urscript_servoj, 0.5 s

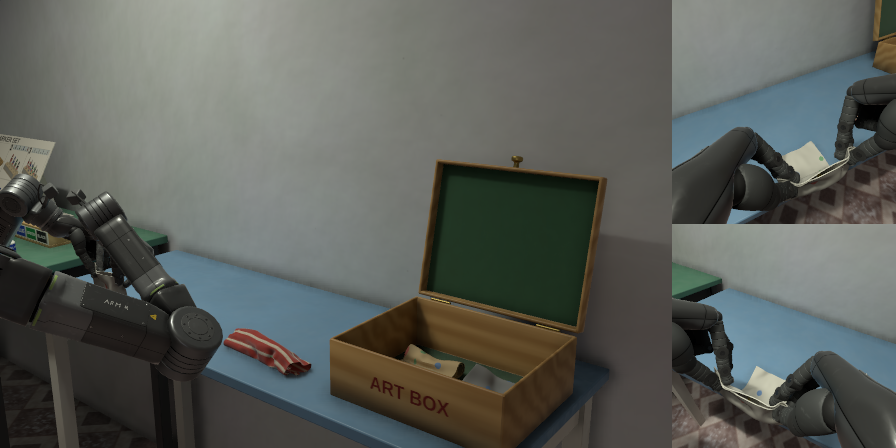R joints 66 33 -45 137 50 -97 82, 416 -39 148, -3 44 -90, 100 7 0, 0, tips 14 40 125, 24 50 126, 2 50 126, -10 43 56, -22 42 51. L joints 61 32 -39 137 50 -100 77, 416 54 147, -3 -43 -90, -100 7 0, 0, tips 15 -39 126, 26 -48 125, 9 -51 127, -10 -43 56, -22 -42 51. Torso joints 175. Base. Camera -374 -1277 615, 74 62 -25, 64 -77 -1
servoj([1.1468, 0.5698, -0.7844, 2.3895, 0.8655, -1.6991, 1.4281]) # right
rq_move(255) # right
set_thumb([0.014, 0.040, 0.125]) # right
set_index([0.024, 0.050, 0.126]) # right
set_middle([0.002, 0.050, 0.126]) # right
set_ring([-0.010, 0.043, 0.056]) # right
set_little([-0.022, 0.042, 0.051]) # right
servoj([1.0637, 0.5624, -0.6729, 2.3968, 0.8729, -1.7392, 1.3389]) # left
rq_move(255) # left
set_thumb([0.015, -0.039, 0.126]) # left
set_index([0.026, -0.048, 0.125]) # left
set_middle([0.009, -0.051, 0.127]) # left
set_ring([-0.010, -0.043, 0.056]) # left
set_little([-0.022, -0.042, 0.051]) # left
set_torso([0.175])
set_base([0.000, 0.000, 0.0000])

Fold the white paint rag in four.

servoj([1.1230, 0.5746, -0.7791, 2.2946, 0.8950, -1.6452, 1.3714]) # right
set_thumb([0.018, 0.065, 0.114]) # right
set_index([0.020, 0.037, 0.120]) # right
set_middle([0.005, 0.038, 0.119]) # right
set_little([-0.021, 0.042, 0.051]) # right
servoj([1.0479, 0.5556, -0.6814, 2.3043, 0.8795, -1.6983, 1.2954]) # left
set_thumb([0.018, -0.066, 0.115]) # left
set_index([0.020, -0.037, 0.120]) # left
set_middle([0.005, -0.037, 0.120]) # left
set_ring([-0.010, -0.043, 0.055]) # left
set_little([-0.021, -0.041, 0.051]) # left
